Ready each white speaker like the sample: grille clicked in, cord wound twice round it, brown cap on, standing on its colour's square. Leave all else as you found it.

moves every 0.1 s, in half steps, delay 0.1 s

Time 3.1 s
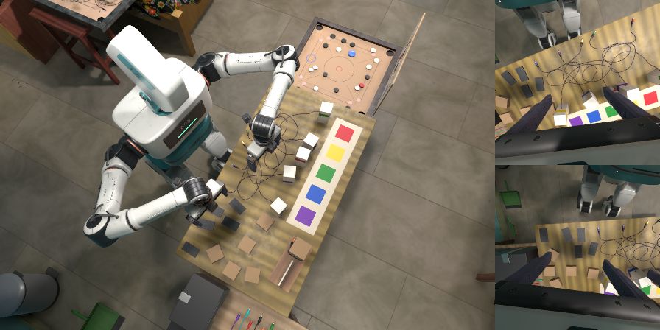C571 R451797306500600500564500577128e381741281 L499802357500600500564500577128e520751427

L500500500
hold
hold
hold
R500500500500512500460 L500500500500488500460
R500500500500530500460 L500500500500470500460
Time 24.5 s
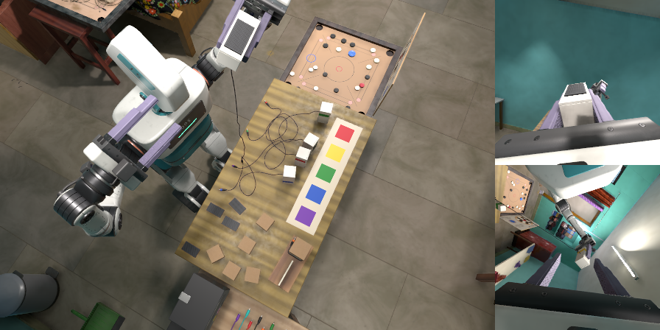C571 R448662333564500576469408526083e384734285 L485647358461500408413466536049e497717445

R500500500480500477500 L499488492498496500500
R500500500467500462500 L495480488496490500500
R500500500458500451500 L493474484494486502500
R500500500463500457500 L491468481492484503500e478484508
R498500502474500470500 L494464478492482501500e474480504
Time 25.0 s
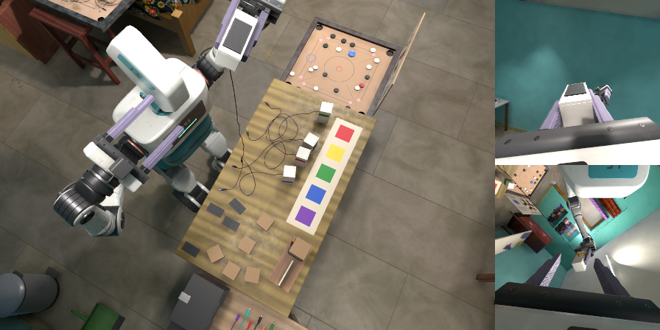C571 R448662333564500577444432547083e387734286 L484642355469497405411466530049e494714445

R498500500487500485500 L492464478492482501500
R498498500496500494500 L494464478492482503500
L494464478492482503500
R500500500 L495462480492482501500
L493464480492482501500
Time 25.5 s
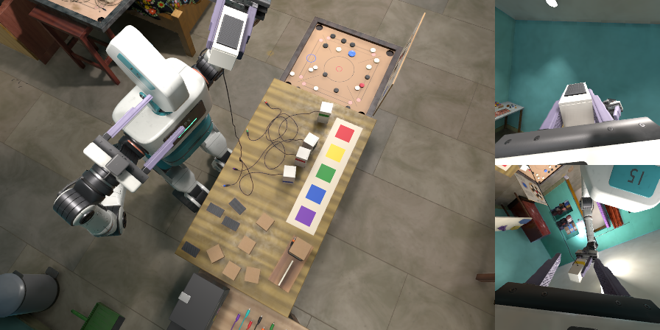C571 R448661333564500576437443553083e387734286 L483633349486490402407467517049e486708443

L493464480492482501500
L495464482492482501500
L495468482494484502500
L495474486494488502500
L497482490496490500500
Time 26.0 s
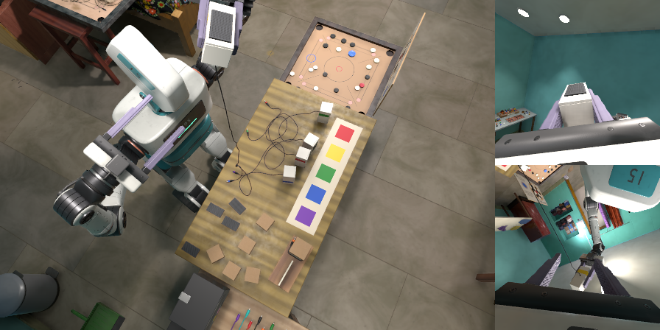C571 R448661333564500576437443553083e387735286 L481624344502483401406466504049e476704439

L500490496
hold
hold
hold
hold
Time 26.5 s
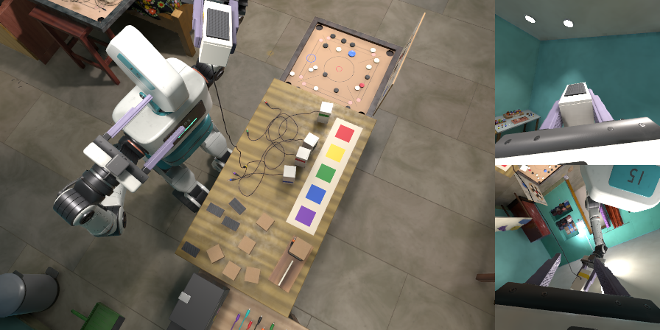C571 R448662333564500576437443553083e387735286 L481622343505482402406467501049e474703438

hold
hold
hold
hold
L496504502500504502500
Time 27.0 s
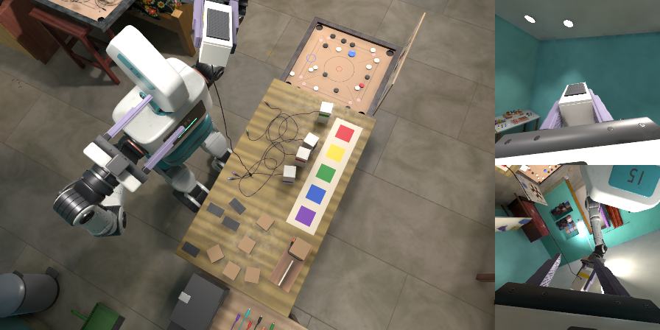C571 R448661333564500576437443553083e387735286 L481622343505482402406467501049e474703438

L492512505502508502500
L485524509504516504500
L477534514505524508500
R503496508 L471542518507530510500
R505490520498500502500 L470548522509532509500
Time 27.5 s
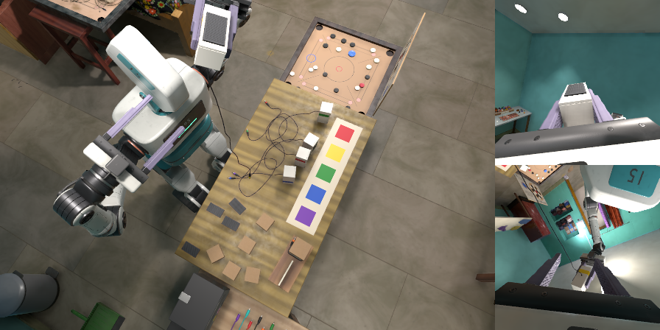C571 R448661333564500576437443553083e387734286 L477628345491485402409462514049e484707443

R511482537494500504500 L468548522509534509500
R514476551492500505500 L468548524507534510500
R514472557494500504500 L468548524507534508500
R514474555494500506500 L468548524507534508500
R509480539 L468546522509534509500
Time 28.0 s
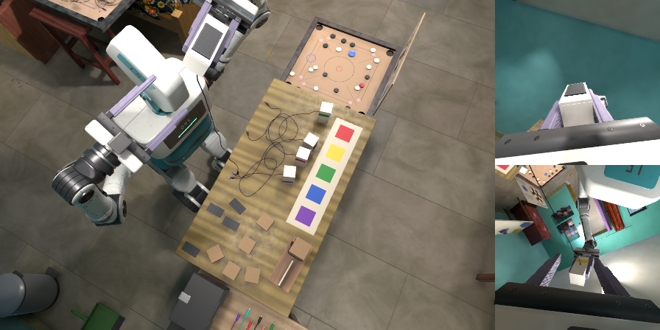C571 R451656343564506577439443555083e390726293 L469640351465489407419454536049e495715447

R506488524498502502500 L468546522509534509500
R503494508 L471542520509530507500e530530502
L475538520507526508500e526526502
L481526515504520506500
L491514509502512502500
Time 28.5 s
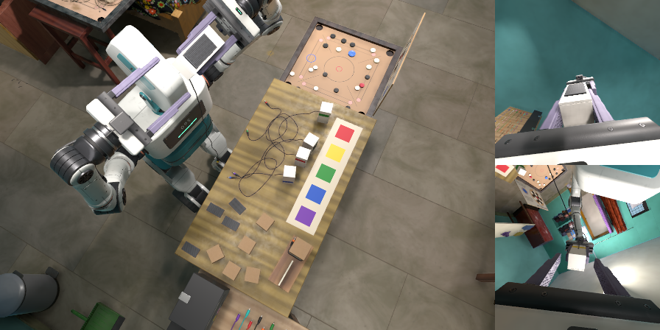C571 R453653349564509576441442557083e391720299 L461652357440491420437444554049e505724448

L494506502
hold
R498500502 L500500500
hold
hold
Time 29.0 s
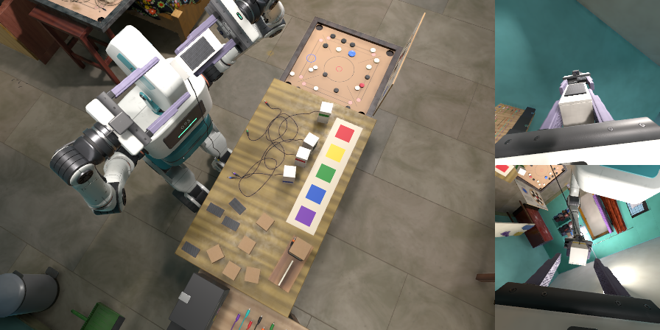C571 R452653349564509576441443557083e391721299 L459654358436491424440443557049e506726447

hold
hold
hold
hold
R507500508
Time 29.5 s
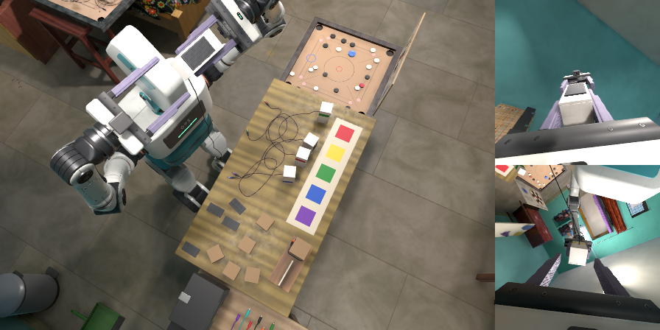C571 R452653349564509576441443557083e391721299 L459655358436491424440443557049e506726447

R513502515
R522504526
R526504532
R522504528
R515502519
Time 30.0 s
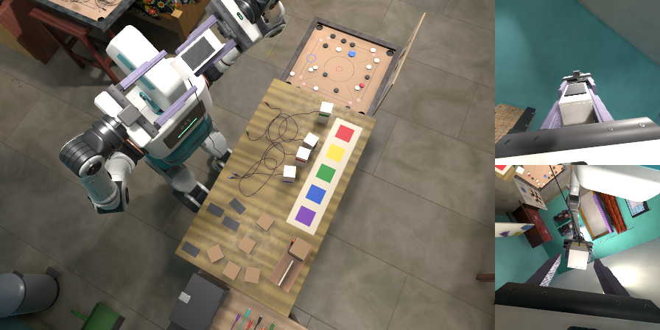C571 R457654355564509576441443557083e394721300 L459655358436491424440443557049e506726447

R509500509
hold
hold
R498500500500498500460
R498500500500498500460
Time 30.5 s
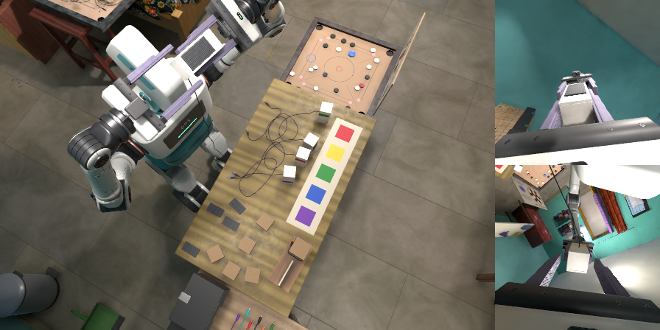C571 R459654357565509576441443557083e395721301 L459655358436491424440443557049e506726447

R500500500500500500460
hold
R500500500500500500460
R500500500500500500460
R500500500500500500490
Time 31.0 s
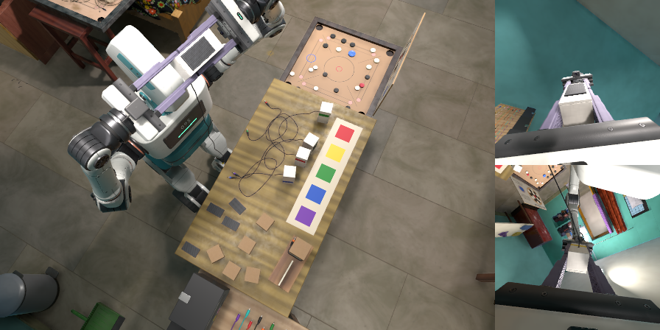C571 R459654357564509576441443556048e395721301 L459655358436491424440443557049e506726447

R500500500500500500490
R500500500500500500490
hold
hold
hold
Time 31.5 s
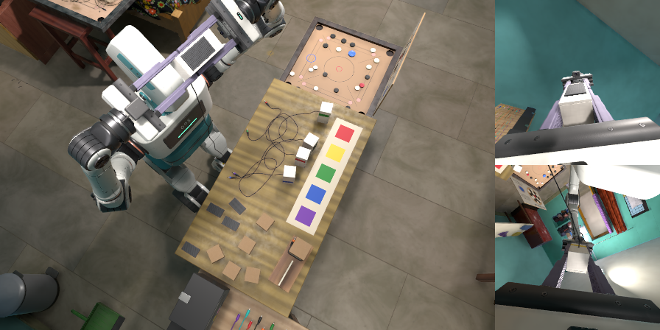C571 R459654357564509576441443556048e395721301 L459655358436491424440443557049e506726447

hold
hold
hold
L500500500500502502535
hold
